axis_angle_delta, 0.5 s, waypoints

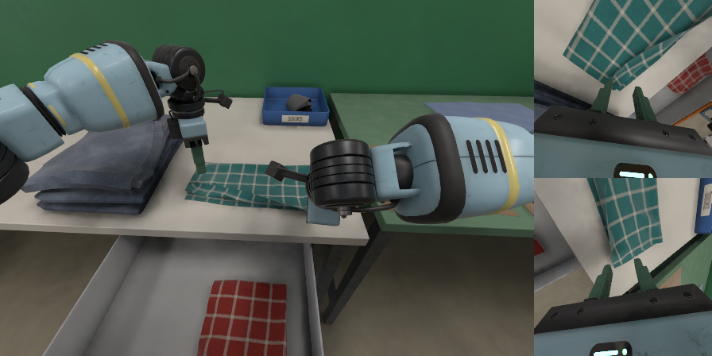R 537 -102 892, 58 -7 -81, 81 -11 58, 39. L 634 162 910, -10 1 -100, -91 -40 9, 37. Base. Head 0 42. Camera 223 0 1233, 74 0 -67, 0 -100 0

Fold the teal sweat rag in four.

right position: -0.3 0.8 -1.7; rotation: -0.21 -0.98 0.02 4.3; gripper: 3.8
left position: 0.3 0.0 -2.3; rotation: -0.10 0.22 -0.97 17.2
base: 0.0 0.0 0.0
head: -0.2 0.0
